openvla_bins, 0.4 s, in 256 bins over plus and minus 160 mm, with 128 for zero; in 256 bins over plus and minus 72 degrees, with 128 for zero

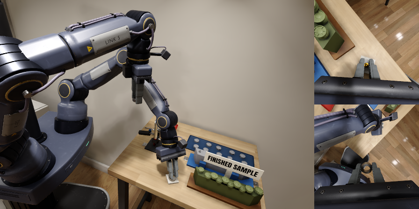R -67 -23 578, -9 87 48, 42 47 -78, 27. L 66 283 695, 12 99 6, -90 14 -41, 11. Base. Camera 606, 9 -87 -48

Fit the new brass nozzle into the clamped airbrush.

128 128 128 128 128 128 0 128 123 125 128 128 128 20 128 128 128
